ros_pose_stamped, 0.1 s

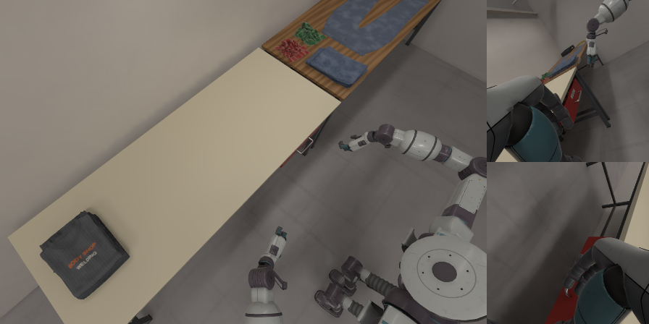R 658 -613 827, 53 -42 -73, 25 91 -34, 53, tips 21 21 153, 30 94 154, 6 94 154. L 606 189 936, 12 -35 -93, -29 88 -37, 44, tips 21 -25 153, 30 -90 154, 6 -90 154. Base. Camera 638 441 2178, 27 -33 -90, -74 -67 2
right_pose: {position: {x: 0.6575, y: -0.6129, z: 0.8273}, orientation: {x: 0.069, y: 0.929, z: -0.206, w: 0.301}}
right_gripper: {position: 0.0527}
right_thumb: {thumb_x: 0.0207, thumb_y: 0.0213, thumb_z: 0.1532}
right_index: {index_x: 0.0301, index_y: 0.0945, index_z: 0.1545}
right_middle: {middle_x: 0.0059, middle_y: 0.0944, middle_z: 0.1544}
left_pose: {position: {x: 0.6064, y: 0.1890, z: 0.9360}, orientation: {x: -0.155, y: 0.970, z: -0.187, w: 0.029}}
left_gripper: {position: 0.0443}
left_thumb: {thumb_x: 0.0212, thumb_y: -0.0255, thumb_z: 0.1534}
left_index: {index_x: 0.0295, index_y: -0.0903, index_z: 0.1544}
left_middle: {middle_x: 0.0062, middle_y: -0.0899, middle_z: 0.1543}
base: {forward: 0.0000, left: 0.0000, turn_left: 0.000}

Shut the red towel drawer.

right_pose: {position: {x: 0.6556, y: -0.6114, z: 0.8370}, orientation: {x: 0.068, y: 0.931, z: -0.205, w: 0.295}}
right_gripper: {position: 0.0697}
right_thumb: {thumb_x: 0.0217, thumb_y: 0.0118, thumb_z: 0.1532}
right_index: {index_x: 0.0301, index_y: 0.1047, index_z: 0.1545}
right_middle: {middle_x: 0.0059, middle_y: 0.1046, middle_z: 0.1544}
left_pose: {position: {x: 0.6065, y: 0.1890, z: 0.9359}, orientation: {x: -0.155, y: 0.970, z: -0.186, w: 0.030}}
left_gripper: {position: 0.0445}
left_thumb: {thumb_x: 0.0215, thumb_y: -0.0251, thumb_z: 0.1535}
left_index: {index_x: 0.0295, index_y: -0.0905, index_z: 0.1545}
left_middle: {middle_x: 0.0061, middle_y: -0.0901, middle_z: 0.1538}
base: {forward: 0.0001, left: 0.0000, turn_left: 0.000}
